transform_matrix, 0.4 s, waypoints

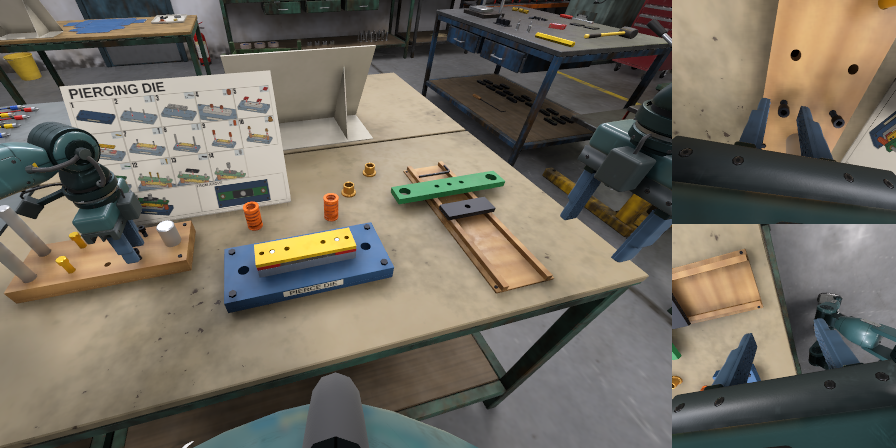R 388 -331 213, -1 -1 -100, -97 -26 1, 68. L 495 377 60, 0 0 -100, 97 25 0, 33. Base. Head 0 43. Camera 112 0 481, 73 0 -68, 0 -100 0
right matrix: 0.261 -0.965 -0.012 0.388 -0.965 -0.261 -0.010 -0.331 0.006 0.014 -1.000 0.213; gripper: 0.068
left matrix: -0.248 0.969 -0.004 0.495 0.969 0.248 -0.003 0.377 -0.002 -0.005 -1.000 0.060; gripper: 0.033
base: 0.000 0.000 0.000
head: -0.001 0.752

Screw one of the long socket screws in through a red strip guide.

left matrix: -0.249 0.969 -0.004 0.495 0.969 0.249 -0.003 0.377 -0.002 -0.005 -1.000 0.060; gripper: 0.000
